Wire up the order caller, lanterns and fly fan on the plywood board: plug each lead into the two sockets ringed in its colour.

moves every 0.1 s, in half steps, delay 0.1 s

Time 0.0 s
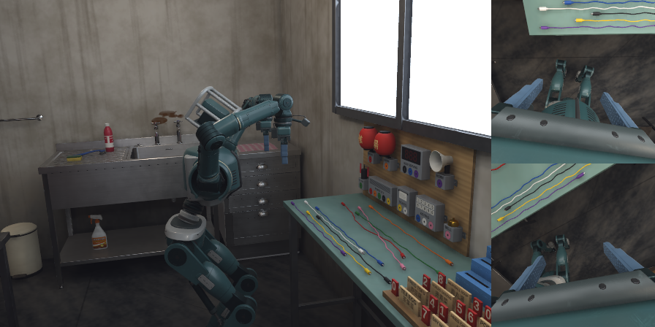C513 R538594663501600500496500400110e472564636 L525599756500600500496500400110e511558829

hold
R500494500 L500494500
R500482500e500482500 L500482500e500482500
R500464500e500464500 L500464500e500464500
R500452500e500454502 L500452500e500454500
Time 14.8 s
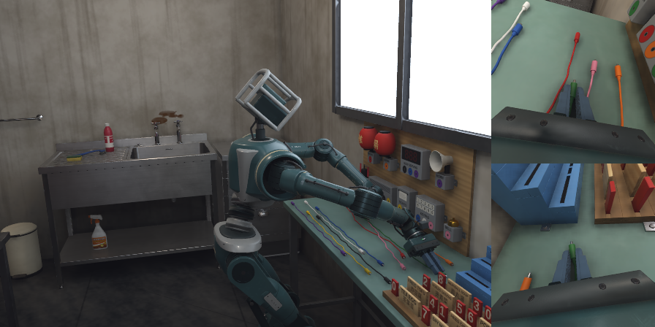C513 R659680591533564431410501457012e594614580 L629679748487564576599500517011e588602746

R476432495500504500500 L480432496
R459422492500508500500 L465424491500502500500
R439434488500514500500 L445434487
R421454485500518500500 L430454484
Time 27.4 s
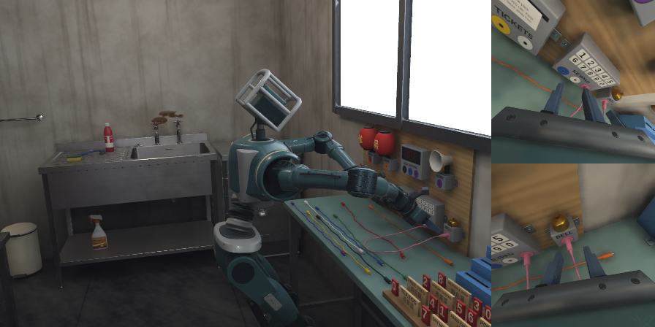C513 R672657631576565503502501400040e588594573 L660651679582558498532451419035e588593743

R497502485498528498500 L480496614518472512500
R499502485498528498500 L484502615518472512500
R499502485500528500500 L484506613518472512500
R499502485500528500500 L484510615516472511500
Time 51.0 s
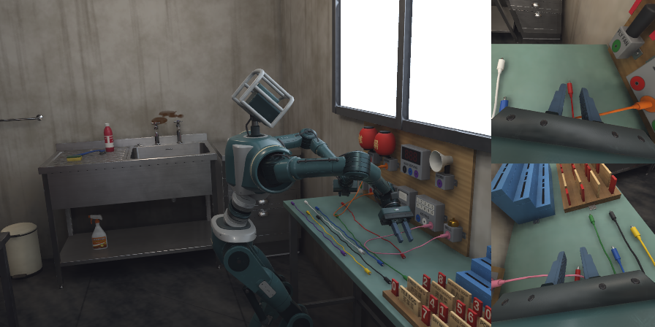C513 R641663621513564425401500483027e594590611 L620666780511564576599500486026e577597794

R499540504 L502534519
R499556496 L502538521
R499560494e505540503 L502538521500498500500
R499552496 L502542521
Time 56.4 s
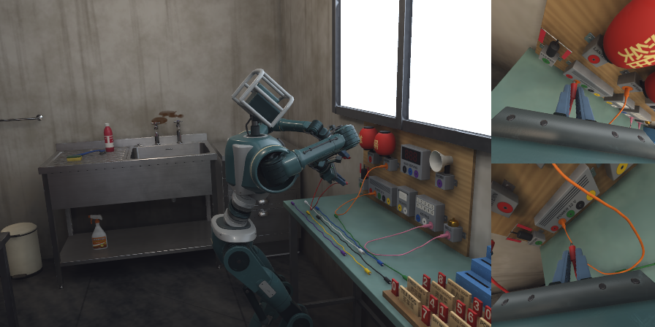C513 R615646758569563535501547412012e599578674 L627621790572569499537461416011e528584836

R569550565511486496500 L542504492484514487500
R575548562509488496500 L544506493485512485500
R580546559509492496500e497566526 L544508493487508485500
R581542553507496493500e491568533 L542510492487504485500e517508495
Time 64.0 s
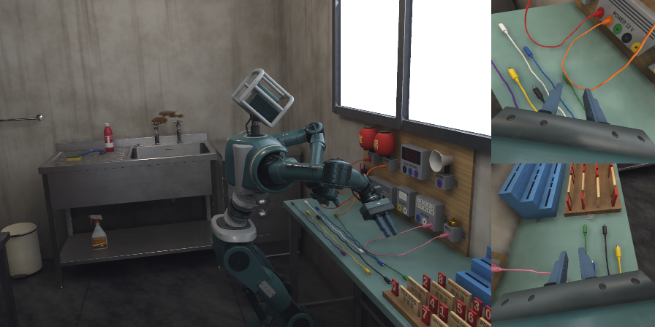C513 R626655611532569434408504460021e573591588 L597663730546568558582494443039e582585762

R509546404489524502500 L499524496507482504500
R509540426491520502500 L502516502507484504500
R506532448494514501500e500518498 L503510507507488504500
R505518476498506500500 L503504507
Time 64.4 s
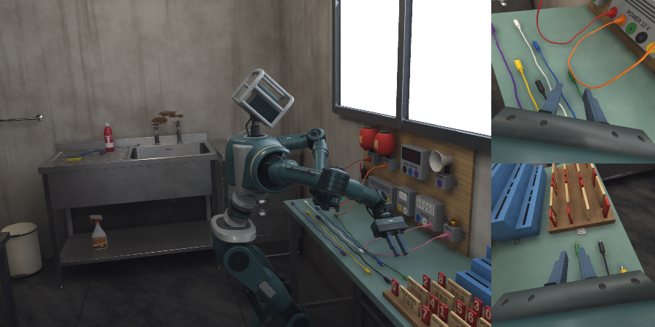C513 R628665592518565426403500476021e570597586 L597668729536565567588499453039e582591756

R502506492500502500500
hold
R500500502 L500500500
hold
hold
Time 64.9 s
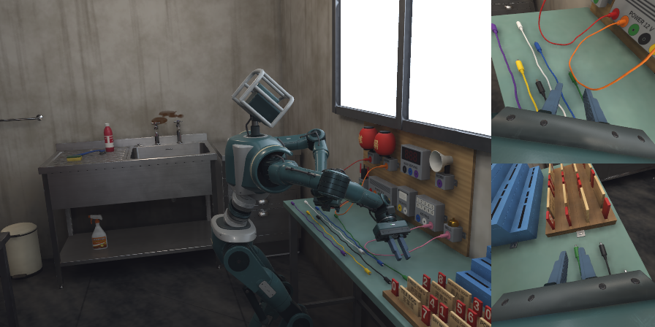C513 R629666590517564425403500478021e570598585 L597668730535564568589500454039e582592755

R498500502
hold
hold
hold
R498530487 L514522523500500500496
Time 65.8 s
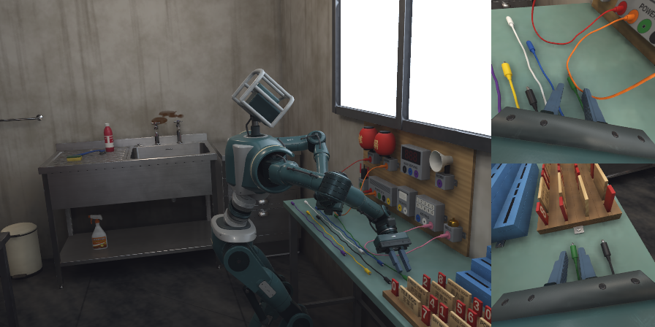C513 R629677586517564425403500478021e571601586 L602676738535564568589500454035e583595760

R502520490 L508518520
R501510496 L504508509
hold
hold
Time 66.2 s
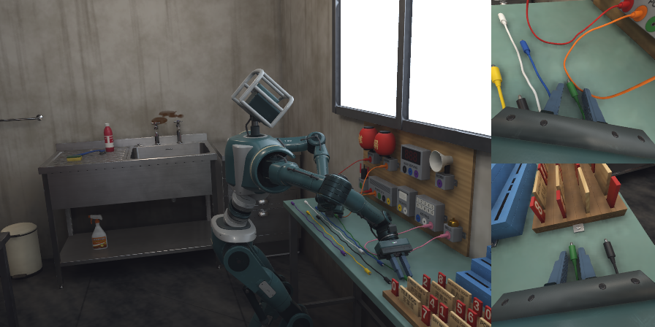C513 R629680585517564425402500478021e571603587 L603679742535564568589500454035e583597763

R500504498500500500479 L500500498500500500464
hold
R498504498502500502500
hold
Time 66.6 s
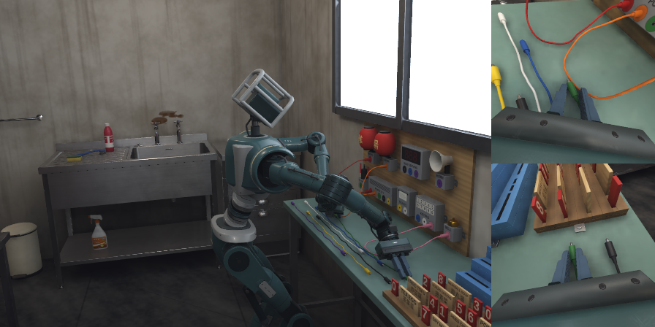C513 R629680585518564425403501477012e572603587 L603679742535564568589500454019e583597763

hold
hold
hold
hold
R495488505 L494488489
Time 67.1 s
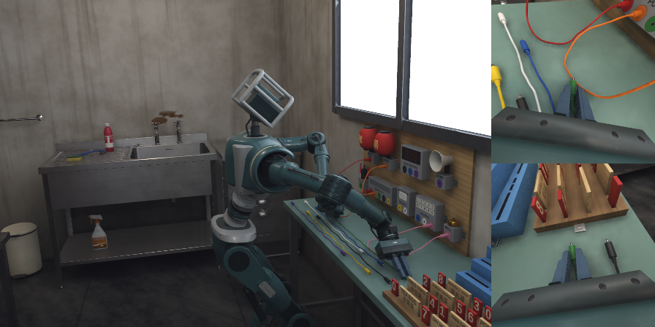C513 R629680585518564425403500477012e571603587 L603679741535564568589500454011e583597762

R493468515 L487474475
R497436526502494500500 L483466472
R498414538502486500500 L483466480500504502500
R500406549502482500500 L488464489498506502500
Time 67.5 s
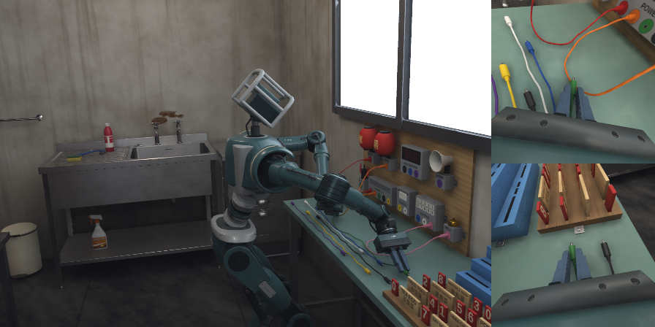C513 R628673588519565426403500475012e569602585 L601675737535564568589500454011e583595760

R499408557502482502500 L488462498498506502500
R497414565504480503500 L491460504498504502500
R496420571504478501500 L494460511498504502500
R492426580502478500500 L495458517498506502500
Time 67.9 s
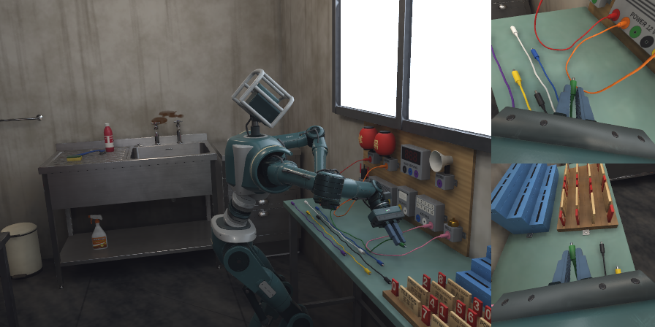C513 R628653600528567431408500462012e565598583 L598667736537566565587500450011e582589763

R491436586502478500500 L495456524498506502500e488448530
R490444594504478501500 L496456530498506502500e482436527
R489452596504478501500 L497456534498506502500e479442535
R486458599502476500500e546464536 L500456539498506502500
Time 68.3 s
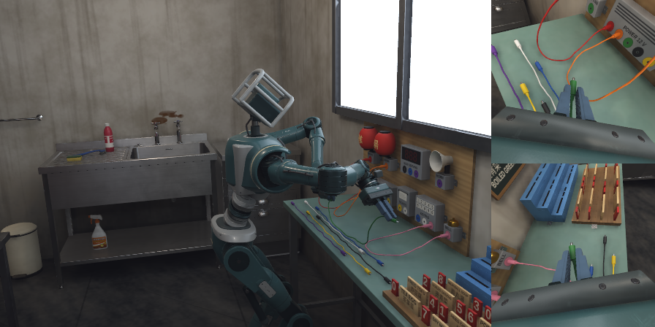C513 R626639618540568439415501447012e570594586 L597657741540568562584500446011e580578769

R486464603502476500500e550454547 L502458541498508502500
R483470605502478498500e551438559 L503458545498508502500
R481476604502478500500e546424568 L503460547498508502500
R479478604502478500500e539414581 L504460550498506502500
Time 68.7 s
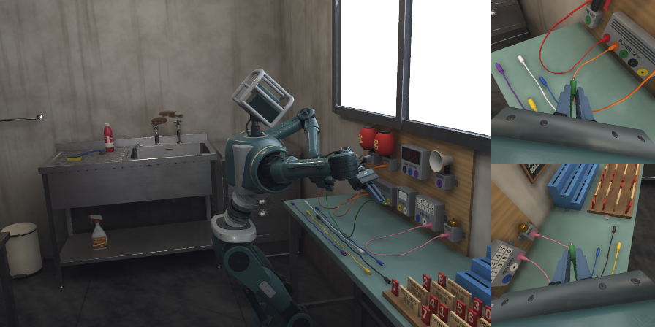C513 R623631640550569448426502433012e581584596 L598648750542569558581500442011e574569781

R477482606502478498500e529408591 L506462552498508502500
R477486606502480498500e526422597 L506464554496508499500
R475488607500480500500e525444599 L506468554496510499500
R475492607500480500500e516448603 L508470555496510499500e447502581
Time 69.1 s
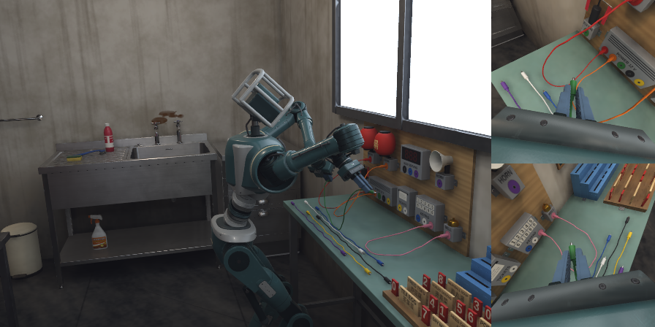C513 R618627663558569457438503422012e588565616 L599640761545571554578499437011e565563796

R475494607500478498500e512456604 L509472557496510499500
R475496607500478498500e513474598 L511476559496510499500
R475502607500478498500e513490596 L511478559496512499500
R477506607500480498500e509498600 L513482560496512499500
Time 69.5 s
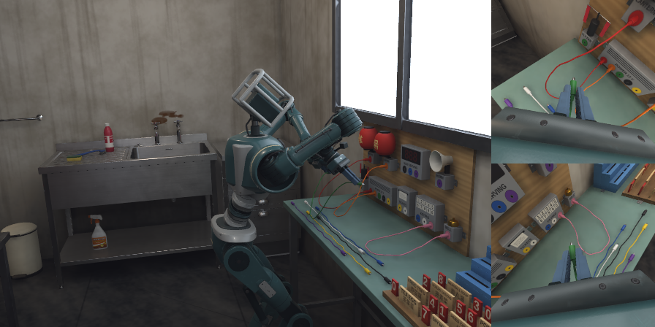C513 R612625687565568466451503413012e591557638 L600634774549572548572496431011e553563812

R479508608498480498500e503502596 L514488562495514497500
R484512609498478498500e499508596 L519492561495516497500
R489518608498476498500 L520498561495516495500
R497526607500476498500 L523506560493518495500e428560555
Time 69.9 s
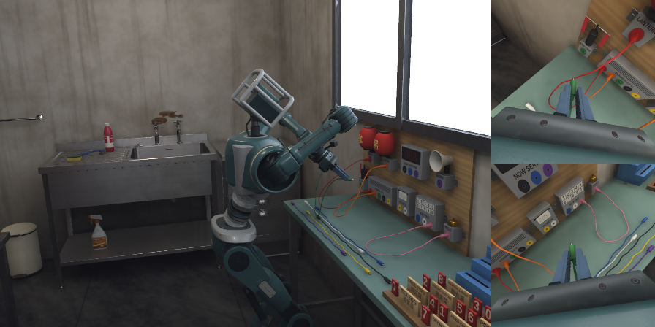C513 R607627707570567475463503407012e592557660 L603631785554573541566493425011e536568827

R506534605498476498500 L528514556491520494500e431574549
R519540602498476498500 L532526555491520492500e439574539
R530546594498476498500e506548554 L535536548494520491500e452562527
R544554584500476498500e510554541 L539544540494522491500e463556521
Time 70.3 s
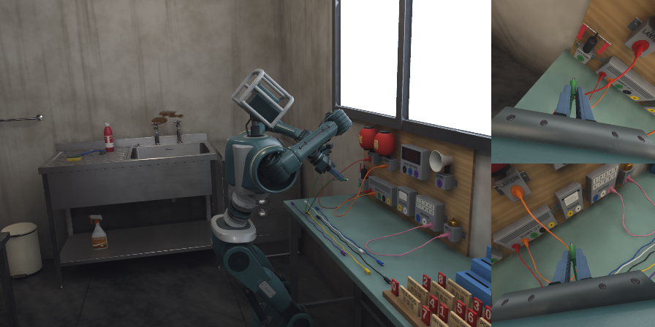C513 R608634733574566488482502402012e591563678 L609634800563573527553485416011e522582837

R557560574498476500500 L542552535492522490500
R569558565498476500500 L547556530492520490500
R575558556498478500500 L551556522494520491500
R582558547500480498500e520564504 L554558515494518491500
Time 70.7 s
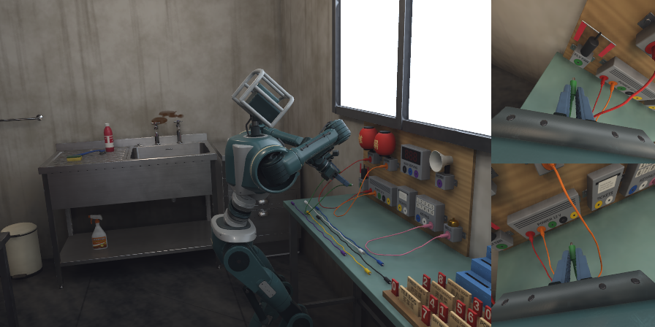C513 R617645748576565498496501400012e593574686 L617643807570570515540479411011e517592840

R588556540500480498500e524572494 L559558512494516491500
R592554529498482500500e520564494 L562556506496514491500e545524489
R591548522498482500500e514560493 L563552502496512491500e551528492
R576538517500486500500e513558486 L553540500497508493500
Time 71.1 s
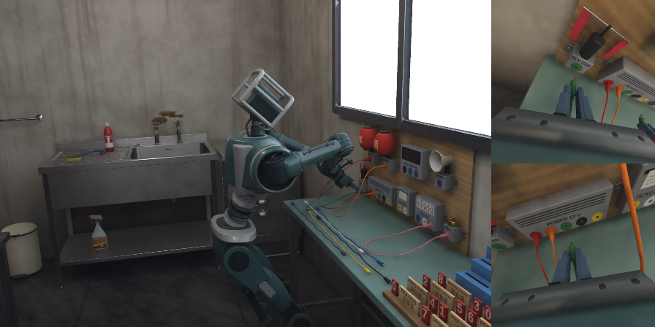C513 R637658759576565509512500401012e596588687 L631657811577564501525472407011e524596839

R558528507500490498500e510548492 L539528498497506495500
R533514500 L521512496
hold
hold
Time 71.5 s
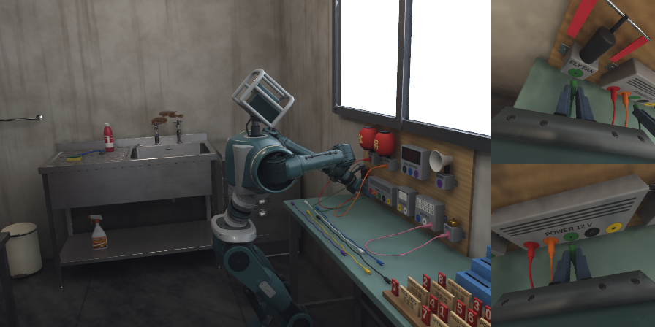C513 R649664762575564515520500402012e598598686 L639664811579561496519470407011e531599837

L500500500
hold
hold
R502498498
hold
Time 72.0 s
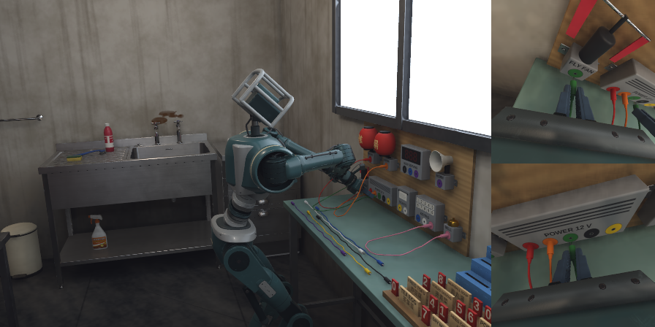C513 R649664761575564515520500402012e598598686 L639664811579561496519470407011e532599837

hold
hold
R506502501 L507500504
R512504502 L515500505500502500500
R515504505 L518502504
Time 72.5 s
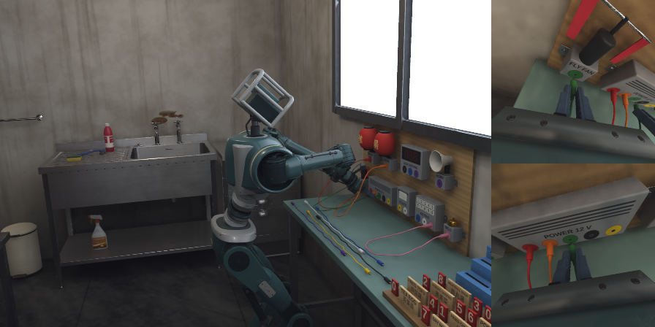C513 R650664761575564515520500402012e598598686 L640664812579561496519470407011e532599836

R515502505 L516500503
R516500503 L515500505
R520500500 L519498506
R527498499500500498500 L525498507502498498500
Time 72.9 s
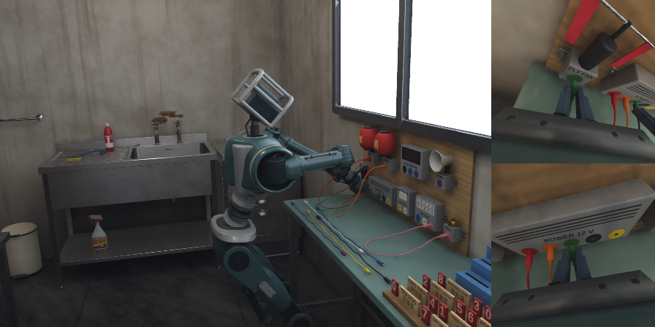C513 R652665762575564515520500402012e597599687 L643664812578562495518469407011e535598835

R533498498 L531496508503498496500
R539498498501500494500 L533496509501498494500
R541498498 L531496510
hold
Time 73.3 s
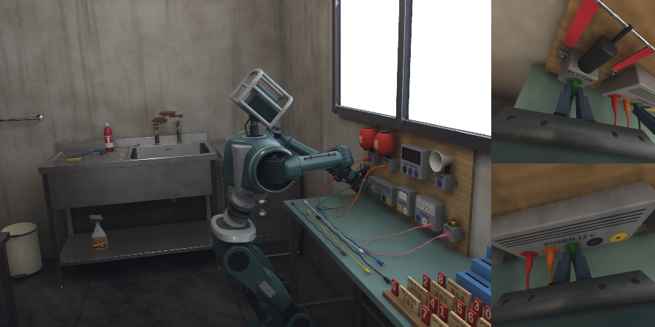C513 R654665763574565516521500402012e597600687 L644664812578562496519470406012e537597834

hold
hold
hold
R527496495 L521496506
R521496496501502494500 L515496505
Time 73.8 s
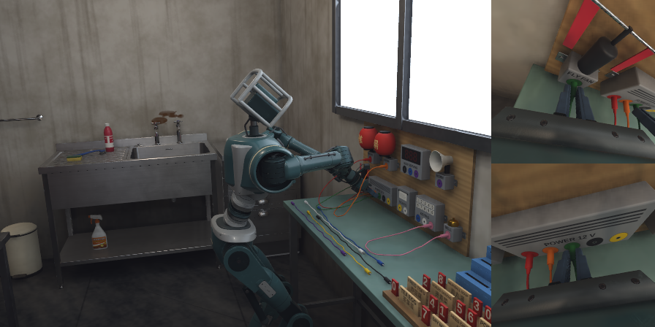C513 R654665763574565516521500402012e597600687 L645664812578562495519470407011e538597834

R517498497 L513498505501498496500
R515502497499502496500 L512502502
R507502497498502498500 L504502501500500498500
R496502499 L498502500500500500500
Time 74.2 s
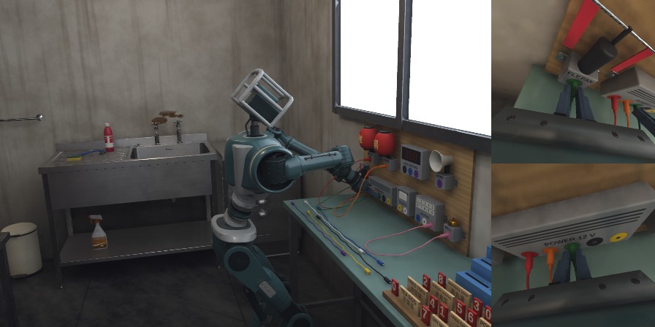C513 R654665763575565516520500402012e597600687 L645664812579562496519470407011e537598835

R496502499500502500500 L496502499
hold
R496500499
hold
R496500499500500502512 L496502499500500502512
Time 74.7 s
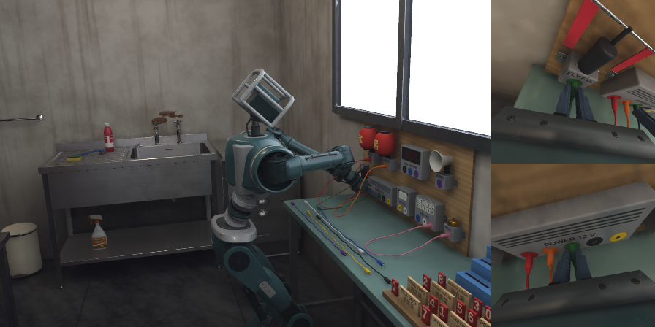C513 R654665763575564515520500402012e597599687 L645664812579561496519470407011e536598835

L498502500
R500500500 L500502500
hold
R498500500 L498498502
